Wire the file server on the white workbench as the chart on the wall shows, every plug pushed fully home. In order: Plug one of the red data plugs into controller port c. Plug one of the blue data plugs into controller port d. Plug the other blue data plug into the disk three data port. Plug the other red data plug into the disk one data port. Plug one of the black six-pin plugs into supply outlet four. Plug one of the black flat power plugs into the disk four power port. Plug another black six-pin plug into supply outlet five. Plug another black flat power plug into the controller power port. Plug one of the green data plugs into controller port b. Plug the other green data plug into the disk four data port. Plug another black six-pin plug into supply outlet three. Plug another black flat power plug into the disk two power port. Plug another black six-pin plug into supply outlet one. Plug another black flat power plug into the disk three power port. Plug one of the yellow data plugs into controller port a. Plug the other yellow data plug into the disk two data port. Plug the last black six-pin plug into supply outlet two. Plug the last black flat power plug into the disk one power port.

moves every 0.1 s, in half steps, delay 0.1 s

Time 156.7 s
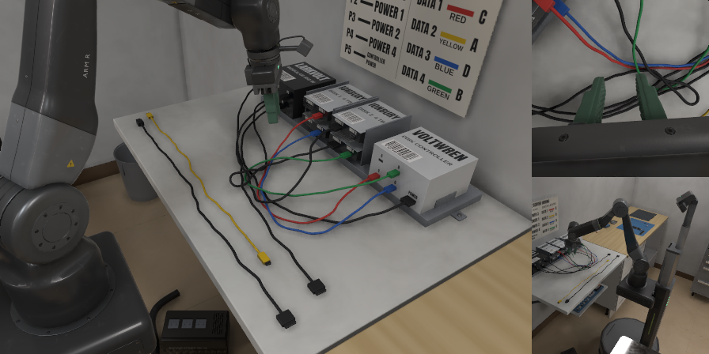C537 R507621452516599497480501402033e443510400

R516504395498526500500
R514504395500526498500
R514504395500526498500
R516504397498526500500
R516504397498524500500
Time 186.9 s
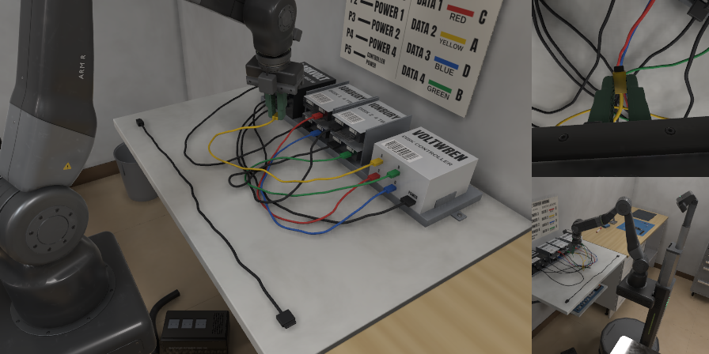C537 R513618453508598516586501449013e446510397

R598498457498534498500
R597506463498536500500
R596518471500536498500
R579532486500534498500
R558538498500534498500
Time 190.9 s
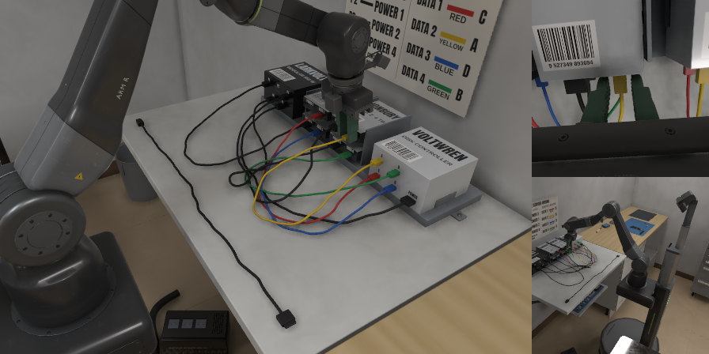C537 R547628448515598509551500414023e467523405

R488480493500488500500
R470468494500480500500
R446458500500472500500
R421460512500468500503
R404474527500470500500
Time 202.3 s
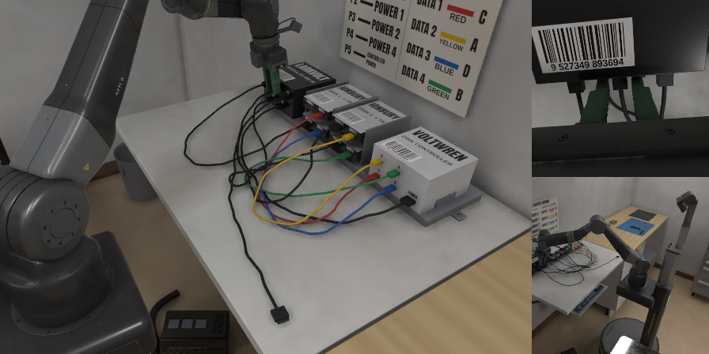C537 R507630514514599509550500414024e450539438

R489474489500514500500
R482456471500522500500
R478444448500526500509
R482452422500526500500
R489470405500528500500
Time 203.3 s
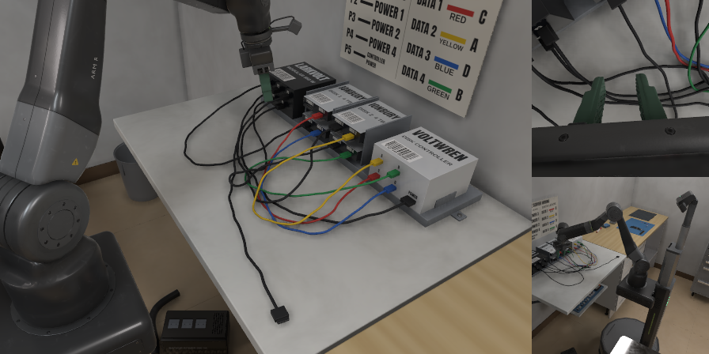C537 R503619475517598502505501400033e442515412

R500504394498526500500
R500504394500526500500
R502504392500528500500
R502504392498528500500
R500504394498528500500
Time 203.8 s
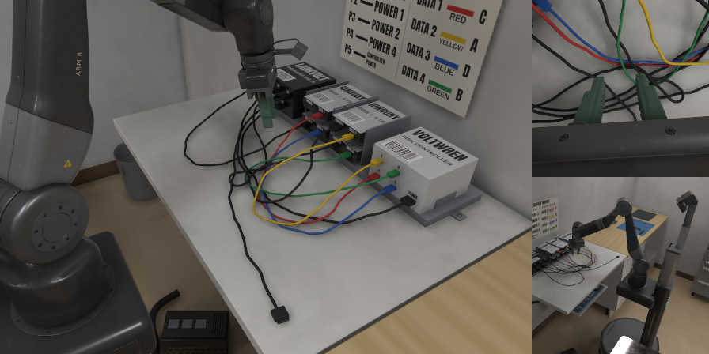C537 R504620446517599497480501402033e440508397

R500502394500528500500
R502502392500528500500
R502504392498528500500
R502504394498526500500
R502504394498526500500
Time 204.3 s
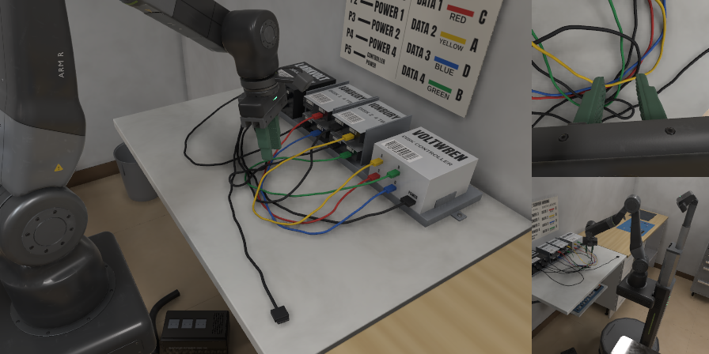C537 R504622417515599493455500411033e437504384

R502504394498528500500
R502504396500528500500
R500504396500528500500
R500504394498528500500
R502504394498526500500
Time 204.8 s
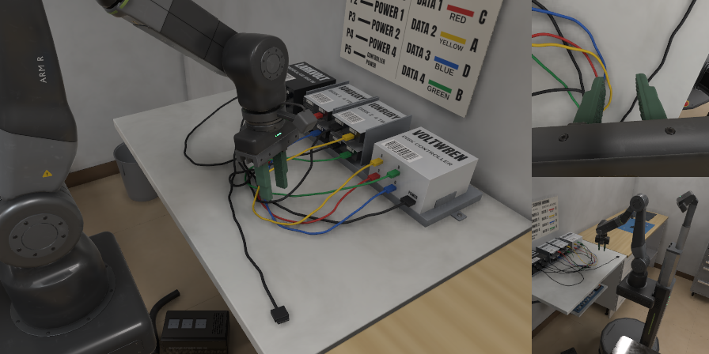C537 R505623387512599489433500426033e434502374

R504508396498526500500
R504514396498528498500
R502528400498528498500
R501540406498528500500
R500552420498528500500
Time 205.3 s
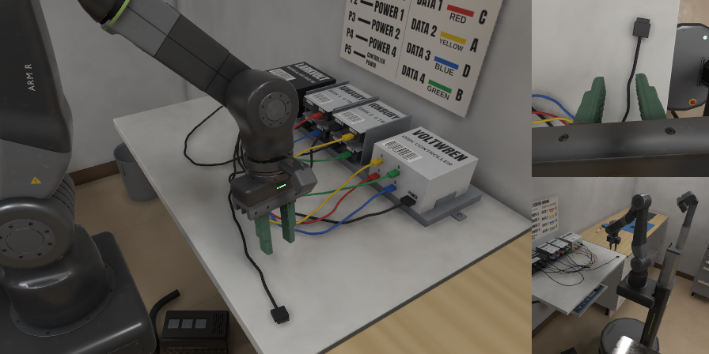C537 R506629360509599486416500446033e440502368

R501558438498526500500
R501548460498522500500
R502530478498516500500
R499512492
R498504498500502500500
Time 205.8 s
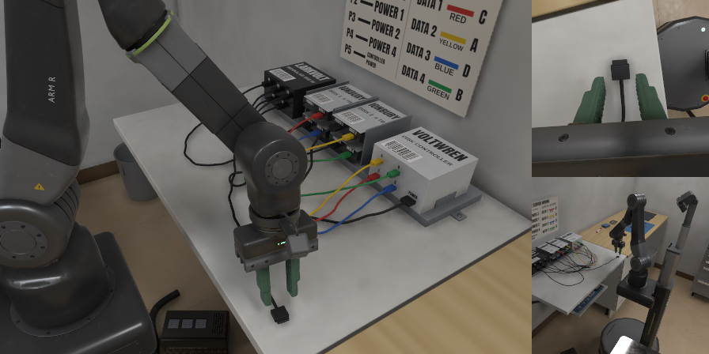C537 R506640349506598484408500462033e452506367

hold
hold
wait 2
R500500504
hold
hold
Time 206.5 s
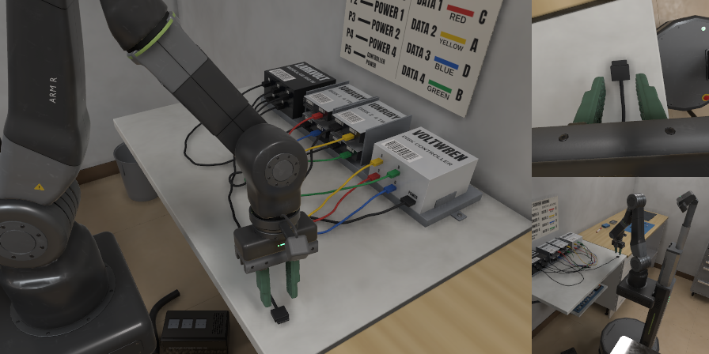C537 R506640350506599484407500462033e452506367

hold
R498510500
R498522502
R498532500
R498534500
R500526500
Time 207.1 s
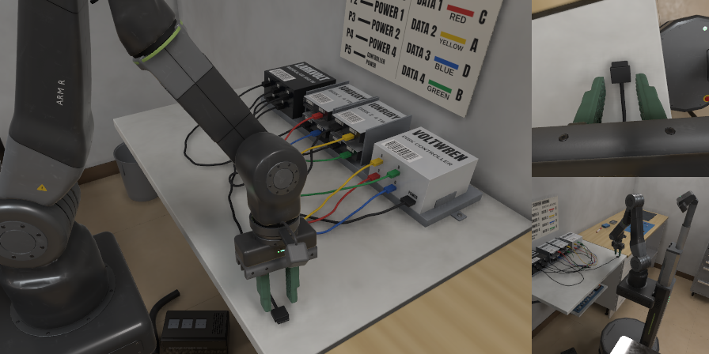C537 R506646350506599484407500462033e459509368

R500516500
R498508500
hold
hold
R498498500500500498467
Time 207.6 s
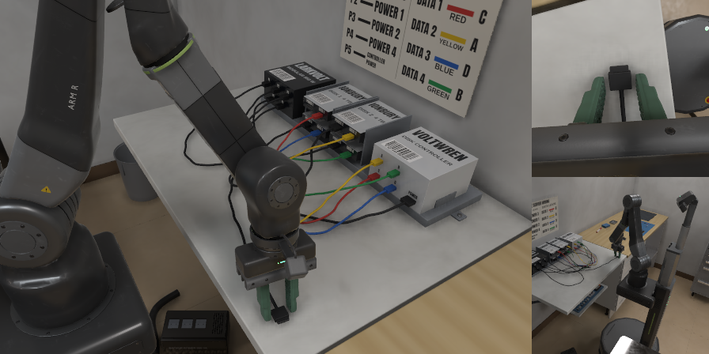C537 R506649350506599484407500462033e461510369

hold
hold
hold
hold
hold
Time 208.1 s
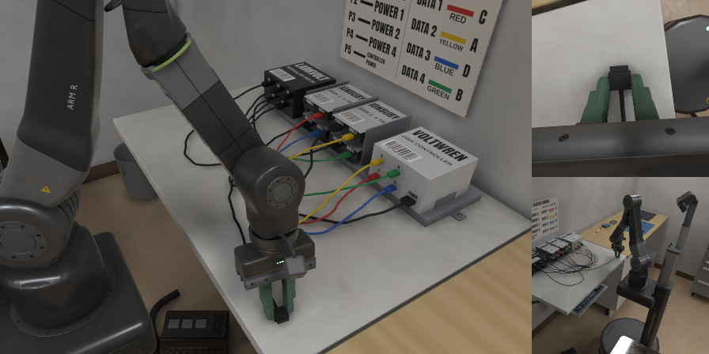C537 R506649350507598484407501462023e461510369

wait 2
R498488504500492500500
R495472510500482500500
R490448519500476500500
R488428529500470500500
R490420547500468500500
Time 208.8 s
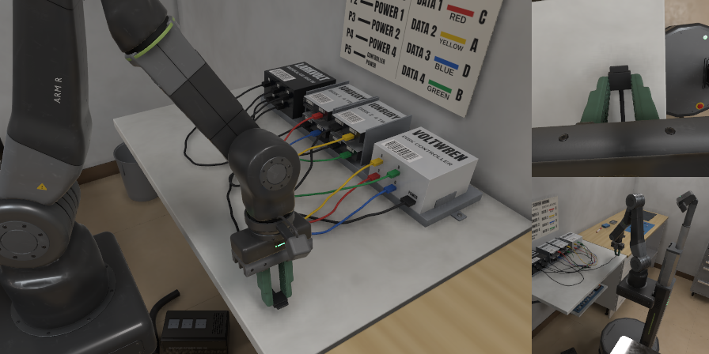C537 R505639354510598485416501446023e448504368

R493424568500470502500
R498440584500470502500
R503456594500468500500
R508472601502468500500
R510484603502468500500
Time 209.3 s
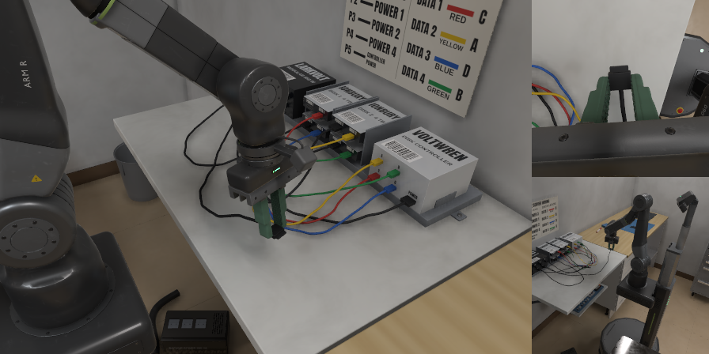C537 R504623377514598488435500424023e432501370

R512490605502468500500
R514494607502468500500
R514494607502468502500
R512494605502470502500
R512494605502470500500
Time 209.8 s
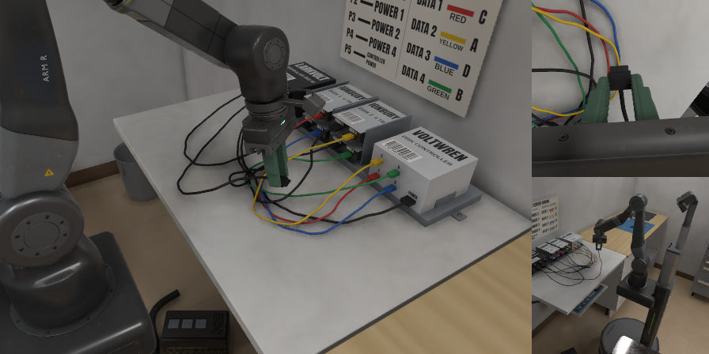C537 R508621405516598493461500408023e436503379

R512494605500468500500
R514494605500468500500
R514494605502468500500
R512494603502468500500
R512492603502468500500
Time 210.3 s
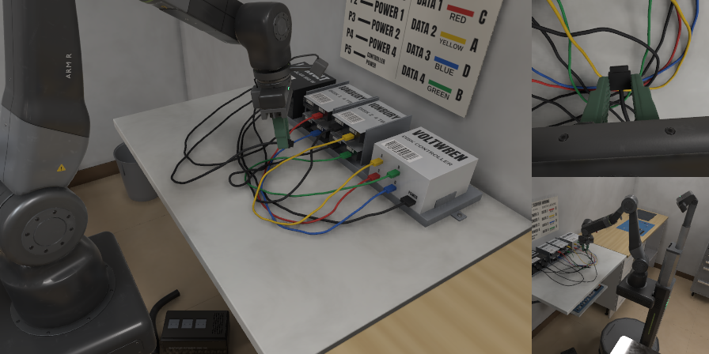C537 R511619435517598498491500400023e441507392

R512492603502470500500
R512492603502470500500
R512496603502468500500
R516500602502468500500
R521508598500468500500
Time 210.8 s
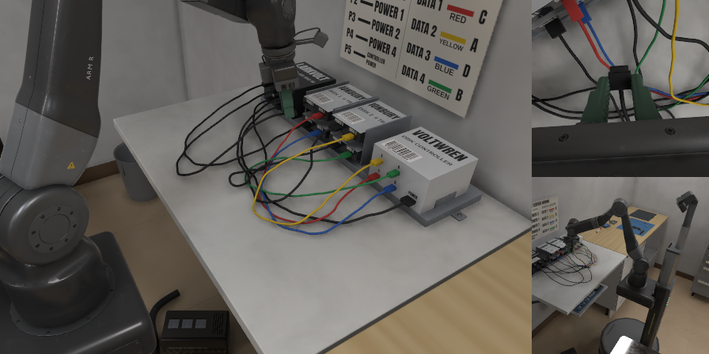C537 R515618464516599504521500402023e447514407

R527518592500468500500
R531532573502470500500
R531538546502470500500
R524530524502474498500
R515518509502482498500
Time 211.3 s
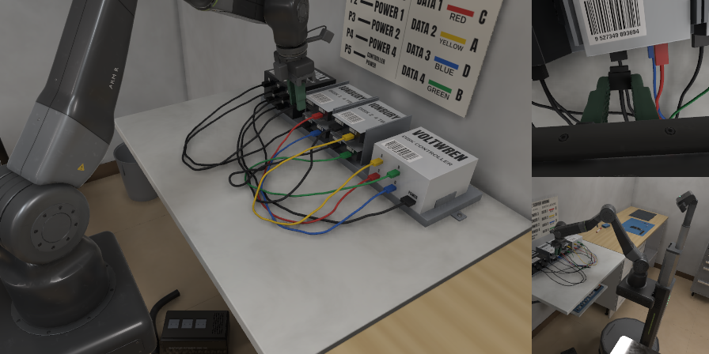C537 R523626482515599508548500412023e455525420

R506508500502490500500
hold
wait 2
R500498498
hold
R502498498
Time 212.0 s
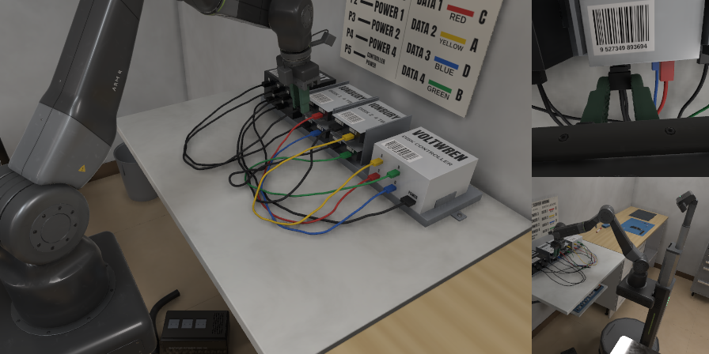C537 R524628482514599509551501414023e456526420

R506498498
R508498501
R508498503
R512500505
R513500507
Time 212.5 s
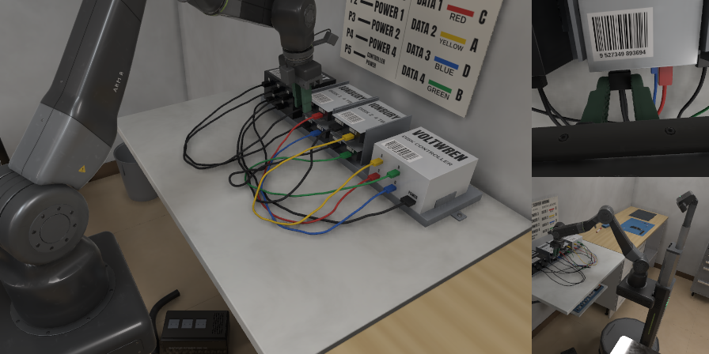C537 R525627483513599509551501414023e458527421

R519500510
R521500512
R519500512
R513500507
R508500505
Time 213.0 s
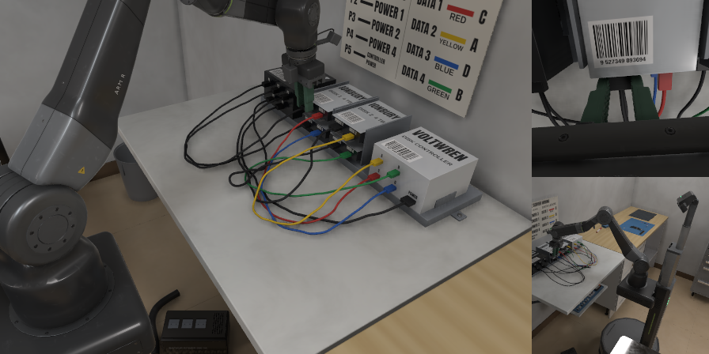C537 R526627483512599508551500414023e459529422

R502500500
R500500498
R498500498
hold
hold
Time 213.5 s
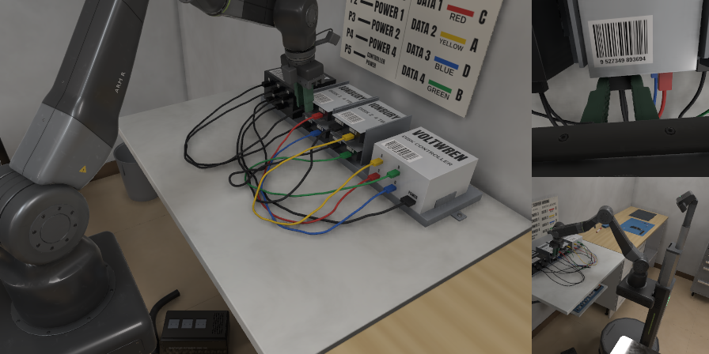C537 R526627483514599509551501414023e458527421

R498498498500500500510
R498498498500500500509
hold
hold
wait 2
R498494496
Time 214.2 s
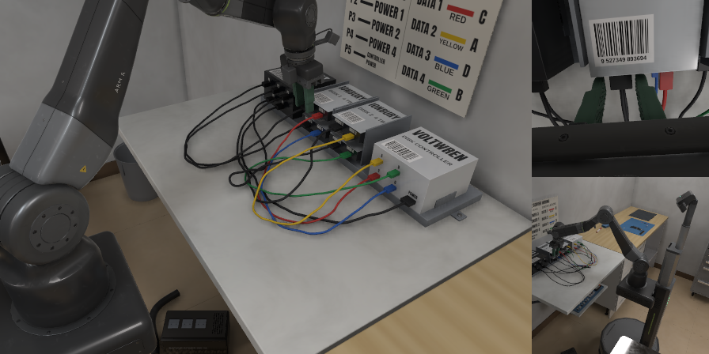C537 R526628483514599509551501414032e458527421

R498484496
R492466493
R487446491
R477432486500500500540
R469422480500500500540
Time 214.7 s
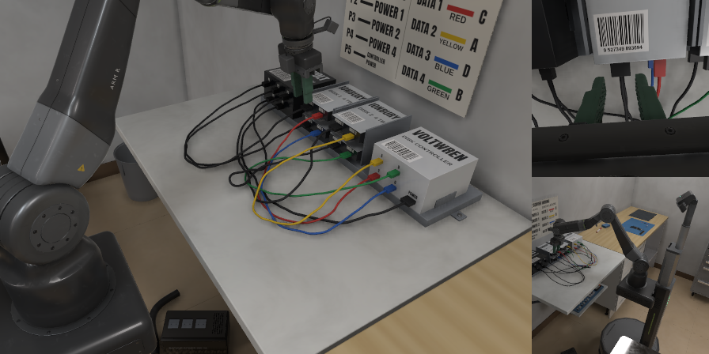C537 R523617482514599509551501414032e454522417

R460420475500500500540
R454422470500500500540
R454434470500500500521
R460448473
R467464479
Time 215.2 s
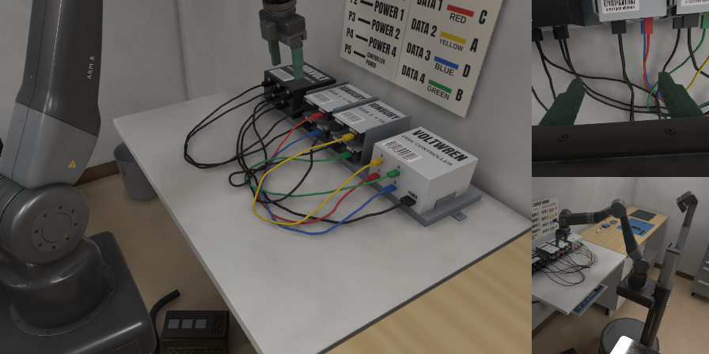C537 R512598475515598510551501414080e443512405

R479476486
R489488491
hold
hold
hold
hold
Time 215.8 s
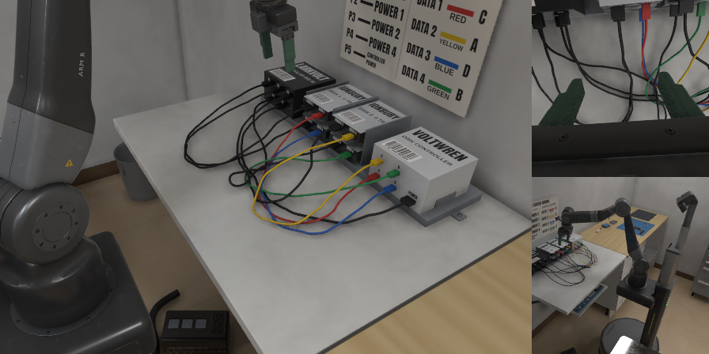C537 R509595473514599509551501414080e441510402

hold
R498496496
R498496494
hold
hold
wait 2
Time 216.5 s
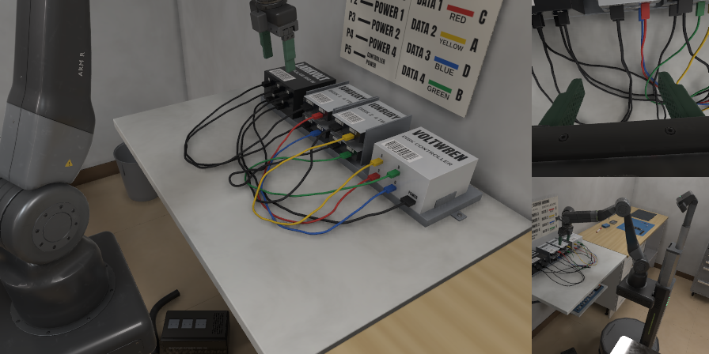C537 R509595473514599509551501414080e441510402

hold
hold
hold
hold
hold
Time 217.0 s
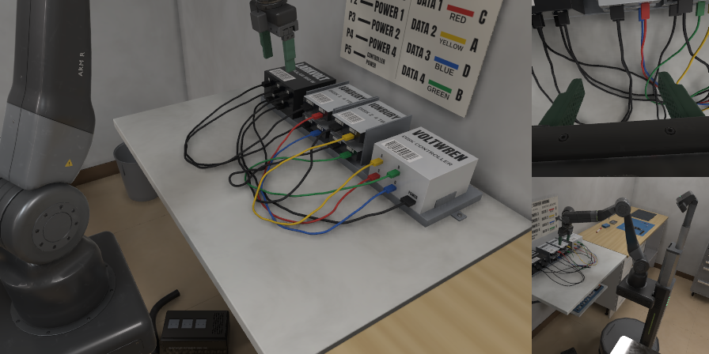C537 R509595473514599509551501414080e441510402

done
